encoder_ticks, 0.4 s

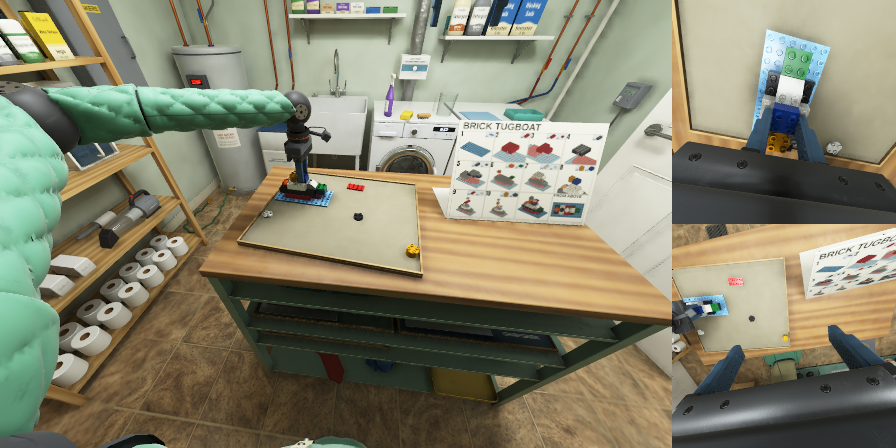R joints 130 36 -101 82 -60 107 -133, 788 -209 487, 0 0 -100, 0 -100 0, 110. L joints 105 40 -104 97 101 -84 -43, 820 173 97, 0 0 -100, -99 14 0, 30. Torso joints 562. Camera 147 6 469, 75 6 -65, 8 -100 0
3523,2457,897,2976,1362,3263,533,110,3243,2501,861,3153,3192,1093,1563,30,562

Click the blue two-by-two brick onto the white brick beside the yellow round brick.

3525,2458,898,2977,1362,3264,534,110,3251,2500,852,3155,3197,1098,1563,44,561
